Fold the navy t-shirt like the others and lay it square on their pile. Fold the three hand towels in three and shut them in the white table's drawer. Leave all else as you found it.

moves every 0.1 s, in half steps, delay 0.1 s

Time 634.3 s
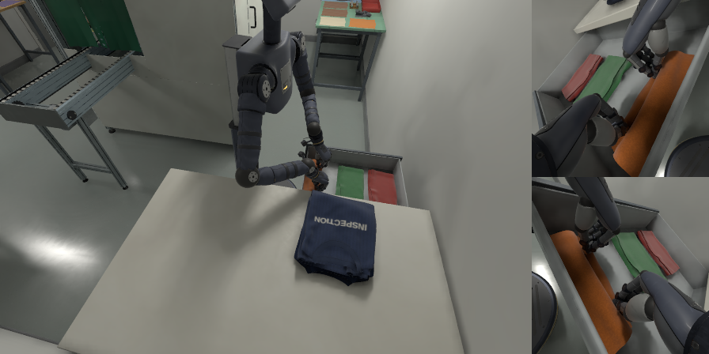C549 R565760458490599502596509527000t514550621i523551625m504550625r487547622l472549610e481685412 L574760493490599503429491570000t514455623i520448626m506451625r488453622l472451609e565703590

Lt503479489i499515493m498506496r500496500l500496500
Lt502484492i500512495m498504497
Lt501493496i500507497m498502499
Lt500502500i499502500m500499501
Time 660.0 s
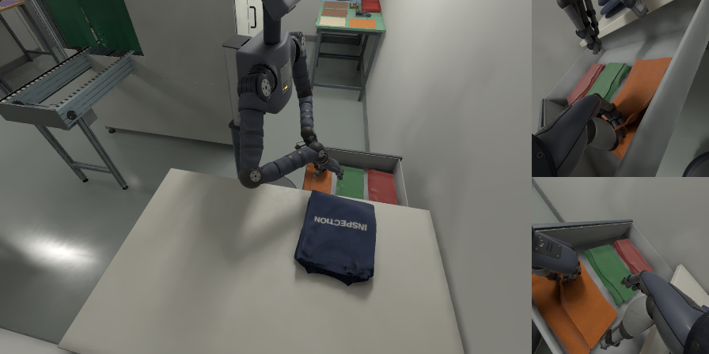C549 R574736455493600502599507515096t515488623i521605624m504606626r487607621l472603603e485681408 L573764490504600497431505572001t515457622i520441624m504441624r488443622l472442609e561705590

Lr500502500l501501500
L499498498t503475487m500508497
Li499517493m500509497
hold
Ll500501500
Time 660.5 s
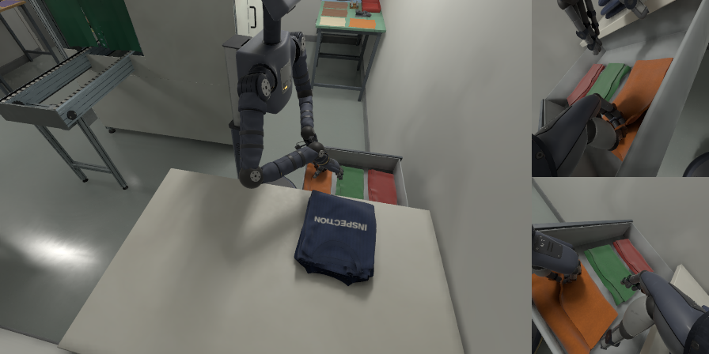C549 R574736455493600502599507515096t515488623i521605624m504606626r487607621l472603603e485681408 L573764490504600497431505572001t516458622i520441625m504442625r487445622l473444609e561705590

Lr500501500
hold
L501496502
L501492502
L500490500t504474487
L500488500
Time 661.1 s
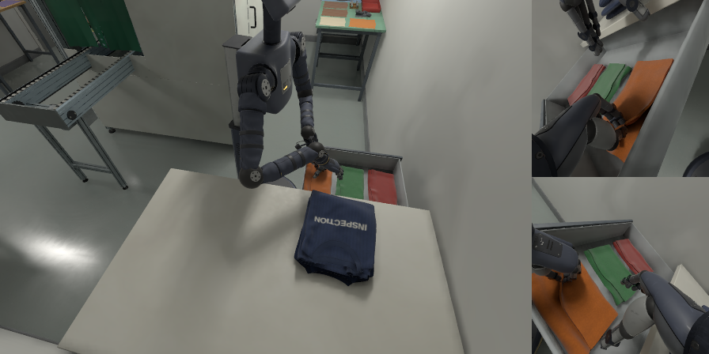C549 R574736455493600502599507515096t515488623i521605624m504606626r487607621l472603603e485681408 L573763490504600497431505572001t516458622i520441625m504442625r487446622l473444609e561705590

L500488500
L500488500i500518493
L500492500
Lm500509496r500501500
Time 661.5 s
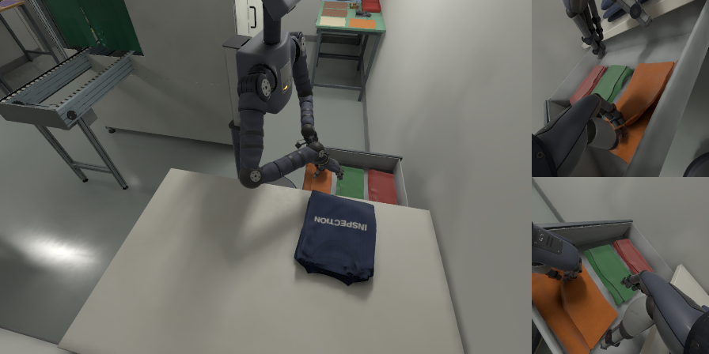C549 R574736455493600502599507515096t515488623i521605624m504606626r487607621l472603603e485681408 L573760490504600496431505572001t516457622i520441625m504441625r487446622l473444609e561704590

Ll500501500
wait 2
L500500500501500508500e514496496
L499498498503500516500e522494495
L500498500505500520500
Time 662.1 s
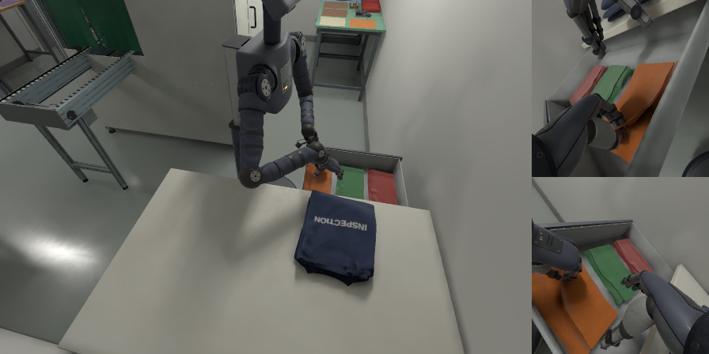C549 R574736455493600502599507515096t515488623i521605624m504606626r487607621l472603603e485681408 L573760490502600497431503572001t516457622i520441625m503442625r487447622l473445609e563704590

L500498500505500520500
L498498501505500520500
L498498501506500519500
L498498501506500517500
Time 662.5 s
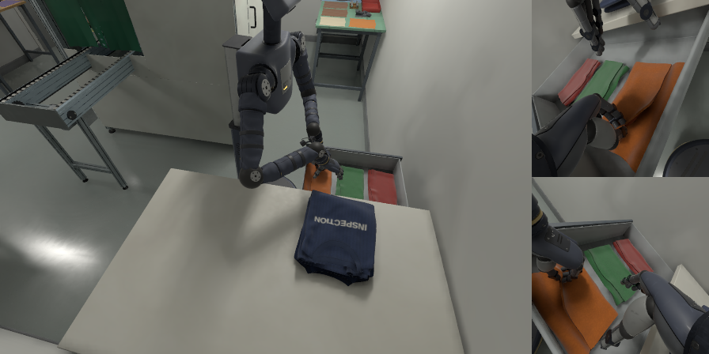C549 R574736455493600502599507515096t515488623i521605624m504606626r487607621l472603603e485681408 L572760490487599500431491572001t516457622i520442625m503442625r487447622l473445609e566703589

L496498500502500514500
L494500501504500514500
L495500502504500514500
L494498501503500512500
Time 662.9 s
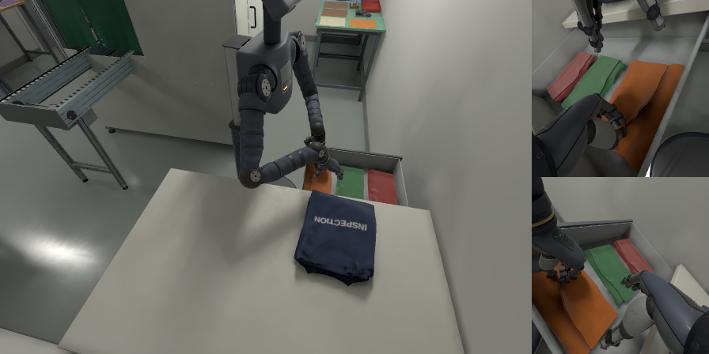C549 R574736455493600502599507515096t515488623i521605624m504606626r487607621l472603603e485681408 L571760491476597503433481572001t516458622i520442625m503442625r487447622l473445609e569702588

L494498501503500512500
L492498501504500514500
L492498501504500514500
L492500501504500514500
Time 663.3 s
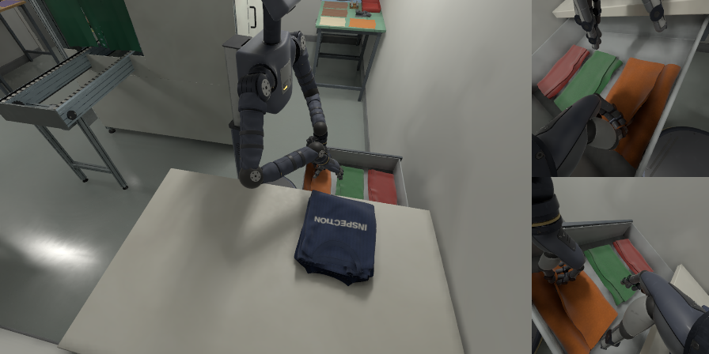C549 R574736455493600502599507515096t515488623i521605624m504606626r487607621l472603603e485681408 L569759491467594506435473571001t516458622i520442625m503442625r487447622l473445609e570702587

L492500501503500512500
L494498501501500508500
hold
hold
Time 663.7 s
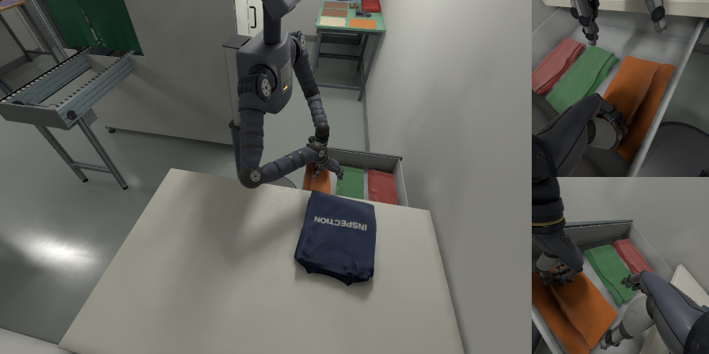C549 R574736455493600502599507515096t515488623i521605624m504606626r487607621l472603603e485681408 L567759491460591508438466570001t516458622i520442625m503442625r487447622l473445609e571702586

hold
R496502500t500512502i500493501m500492500r500492500l500494503
R492506501498502501500t500517502i500488501m500488500r500487500l500490505
R490506502t500515501i500489500m500489500r500488500l500490505
R490506502499502498500t500510500i500493499m500489500r500488500l500489503
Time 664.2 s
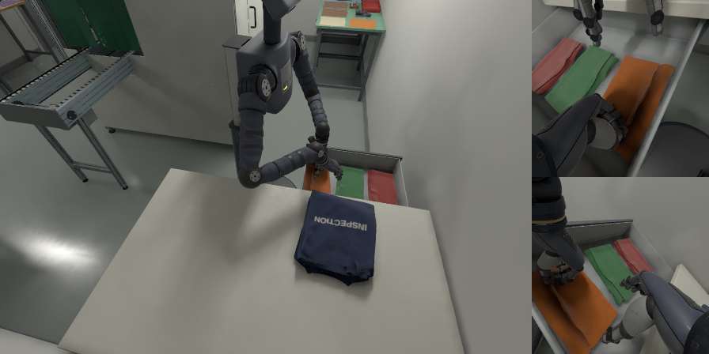C549 R573736455492600502599507515085t515498625i521597627m504599626r488599621l473596606e484681408 L567759491459591508438466570001t516458622i520442625m503442625r487447622l473445609e571702586

R489508500t500509499i500492499m500488500r500487500l500489501
R489510500t500511500i500489500m500488500r500488500l500487500
R489510500t500511500i500489500m500488500r500488500l500489500
R490510502t500510500i500488500m500488500r500488500l500495500
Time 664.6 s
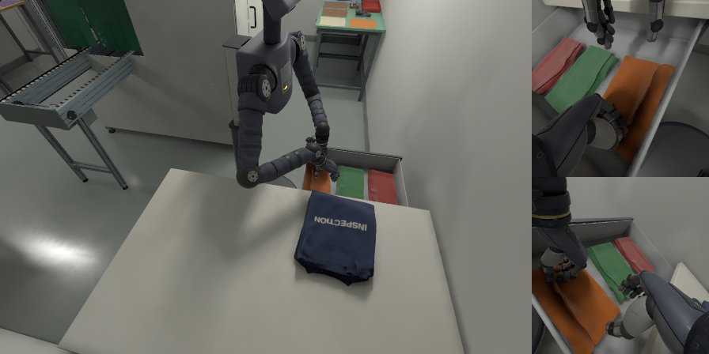C549 R571738455493600501599507514058t515512624i521585625m504584626r488583621l473581609e482681408 L567759491459591508438466570001t516458622i520442625m503442625r487447622l473445609e571702586

R490510502497502499500t499500500i500496500m500496500r500495500l500501500
R492512501t500507498i500495499m500498499r500496500l500498500
R492512501t500502500i500496500m500496500r500497500l500497500
R491514500500502500500t500504500i500495500
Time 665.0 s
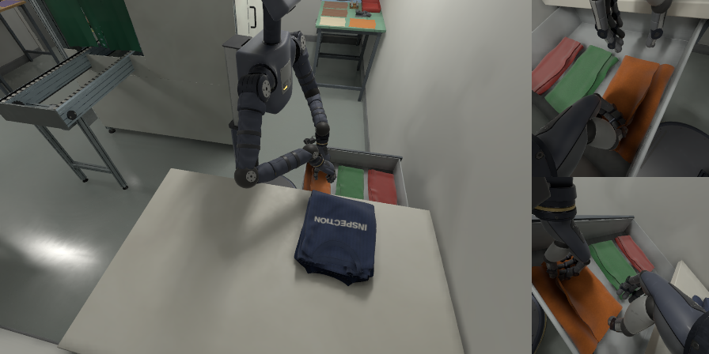C549 R569740455494600500599506513041t515519624i521575625m504575625r488574621l473576609e480682409 L567759491459591508438466570001t516458622i520442625m503442625r487447622l473445609e571702586

R491514500t500506500i500497500m500498500
R492514501t501520495i500490498m500495498
R492514501t500503500i500498500m500498500
R492514501499502498500t500494501i500502500m500500501
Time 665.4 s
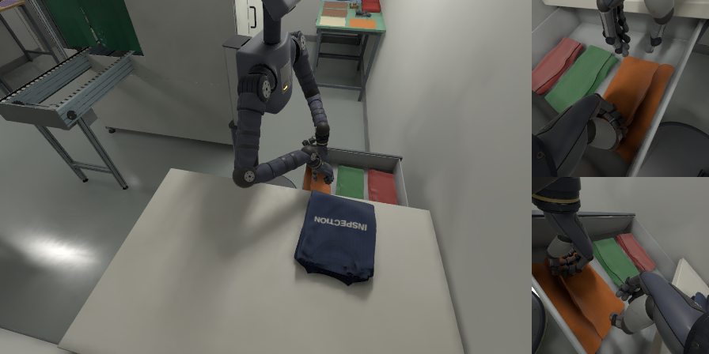C549 R567743455494600500599506512024t515530623i521568625m504570625r488571621l473573609e478682410 L567759491459591508438466570001t516458622i520442625m503442625r487447622l473445609e571702586

R491514500i500505501m500502501
R491514500t500494501
R491516500498502501500
R494516501
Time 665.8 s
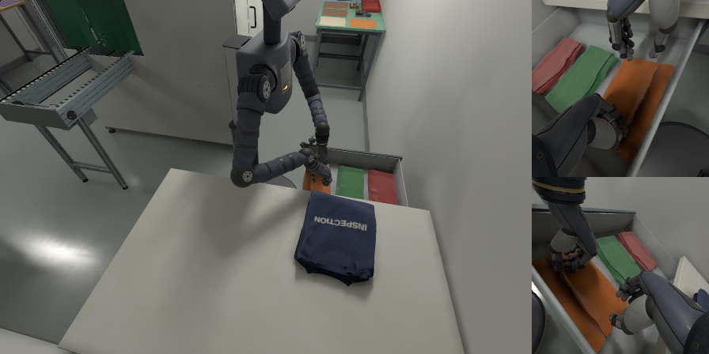C549 R565746455495600500599505511031t515524624i521570625m504570625r488571621l473573609e476683411 L567759491459591508438466570001t516458622i520442625m503442625r487447622l473445609e571702586

R495516502
R494516501499500498500
R492518501
R491520500
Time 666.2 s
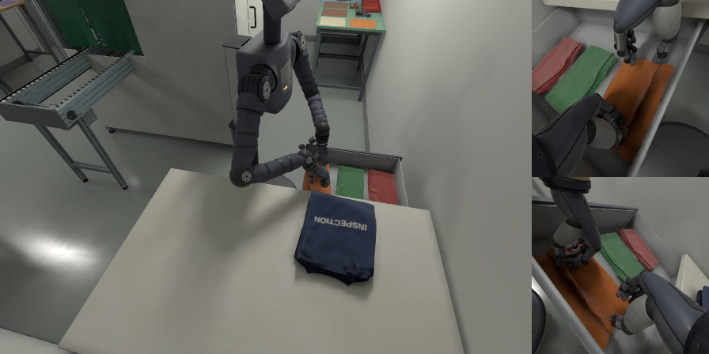C549 R564750456495600499599505510032t515523624i521571625m504570625r488571621l473573609e475684412 L567759491459591508438466570001t516458622i520442625m503442625r487447622l473445609e571702586

R494524501
R494526501
R492528501
R492526501e499502503
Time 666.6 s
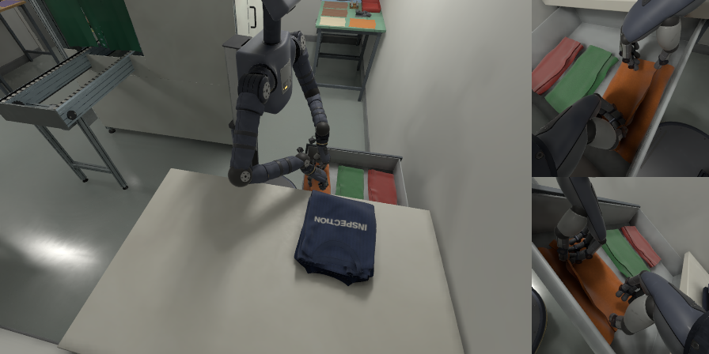C549 R562755455495600499599505510032t515523624i521571625m504570625r488571621l473573609e473685413 L567759491459591508438466570001t516458622i520442625m503442625r487447622l473445609e571702586

R493526499
R495522498
R496520500
R498516501
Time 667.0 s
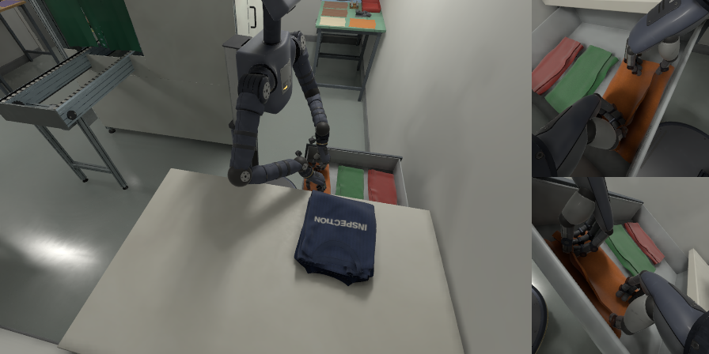C549 R561760455495600499599505510032t515523624i521571625m504570625r488571621l473573609e473686414 L567759491459591508438466570001t516458622i520442625m503442625r487447622l473445609e571702586

R498514501
R500510500
R500508500
R500506500
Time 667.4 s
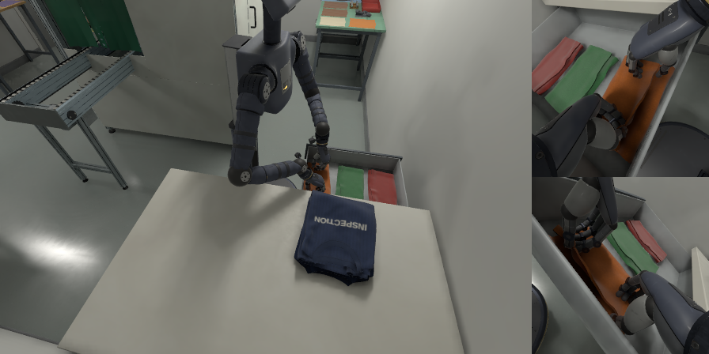C549 R561763455495600499599505510032t515523624i521571625m504571625r488571621l473573609e473687415 L567759491459591508438466570001t516458622i520442625m503442625r487447622l473445609e571702586

hold
hold
R503502501t500505500i500496500m500496500r500496500l500496500
Ri500495500m500495500r500495500l500495500
R504502500t500505500i500495500m500495500r500495500l500495500
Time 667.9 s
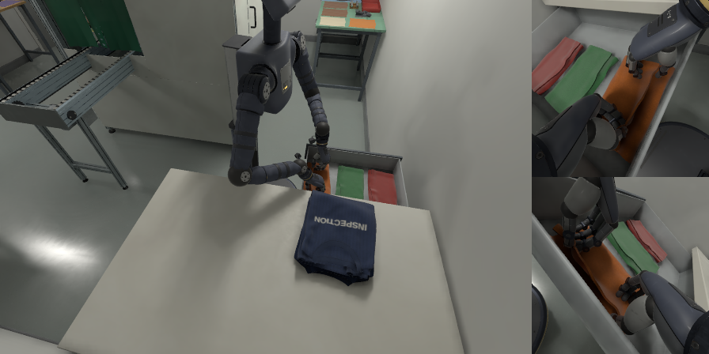C549 R561764455495600499599505510030t515524624i521569625m504569625r488570621l473572609e473687416 L567759491459591508438466570001t516458622i520442625m503442625r487447622l473445609e571702586

R504500500t500505500i500495500m500495500r500495500l500495500
R504500500i500495500m500495500r500495500l500495500
R504502500t500504500i500495500m500495500r500495500l500495500
R504502500t500504500i500495500m500495500r500495500l500495500
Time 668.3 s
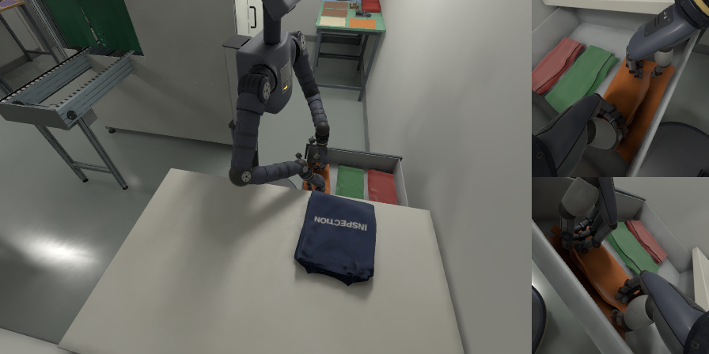C549 R562764456495600499599505510017t515531624i521563625m504563625r488563621l472565609e474687416 L567759491459591508438466570001t516458622i520442625m503442625r487447622l473445609e571702586

R504500500t500505500i500495500m500495500r500495500l500495500
R504500500t500505500i500495500m500495500r500495500l500495500
Rt500505500i500495500m500495500r500495500l500495500
R503500501t500505500i500494500m500495500r500495500l500495500
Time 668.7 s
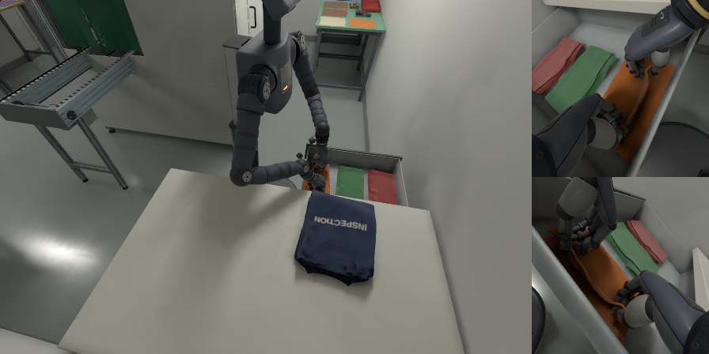C549 R563764456495600499599505510006t515536625i521557626m504557625r488556622l472559609e475688416 L567759491459591508438466570001t516458622i520442625m503442625r487447622l473445609e571702586

Rt500506500i500493500m500495500r500495500l500495500
Rt499507500i500492499m500495500r500495500l500495500
Rt499508499i500492498m500494500r500495500l500495500
Rt500512496i500491497m500497498
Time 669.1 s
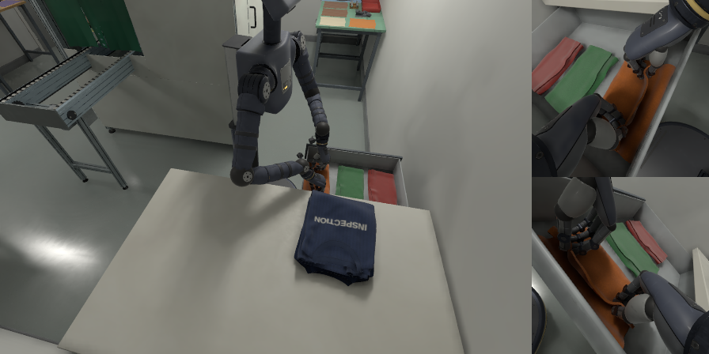C549 R563764456495600499599505510000t516537626i521554627m504552626r487550622l472553609e475688416 L567759491459591508438466570001t516458622i520442625m503442625r487447622l473445609e571702586

R499500498t502525490i498484494m500494496
Rt504537482i497478490m501490494
Rt504539480i498477489
hold
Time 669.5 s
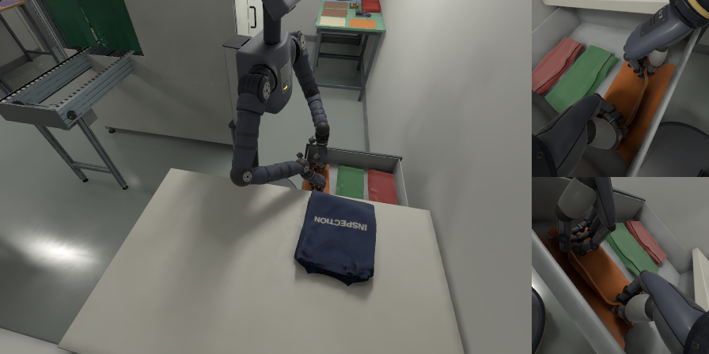C549 R563763456495600499599505510000t515539626i520552626m504551626r488547622l472549609e475688416 L567759491459591508438466571001t516458622i520442625m503442625r487447622l473445609e571702586

hold
hold
R498496501
R498492501
R498490501
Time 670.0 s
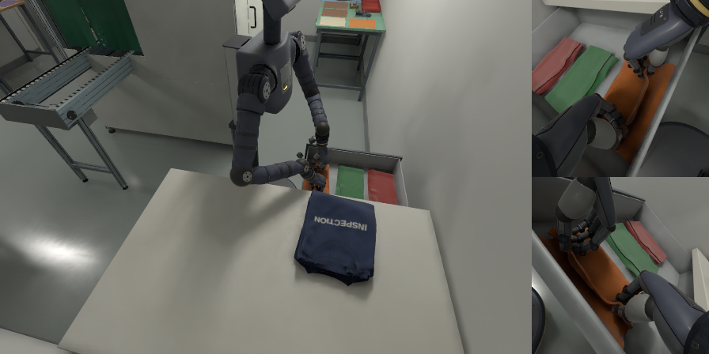C549 R563763456495600499599505510000t516539626i521552626m505551626r488547622l472549609e475688416 L567759491459591508438466571001t516458622i520442625m503442625r487447622l473445609e571702586

R498488501
R498488501
R500488500
hold
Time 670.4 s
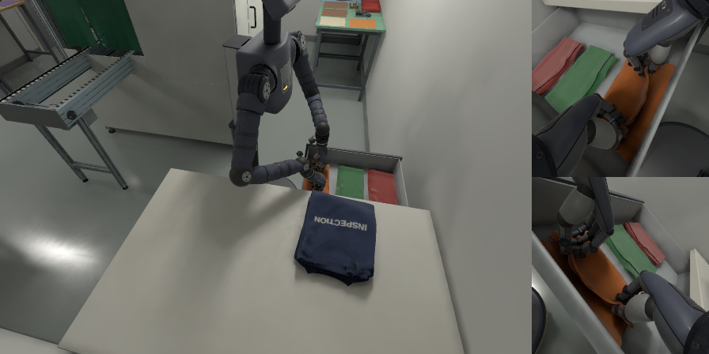C549 R563760456495600499599505510000t516539626i521552626m505551626r488547622l472549609e474687415 L567759491459591508438466571001t516458622i520442625m503442625r487447622l473445609e571702586

hold
R500500500
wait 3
R498500501502502505500
R496500500503502512500
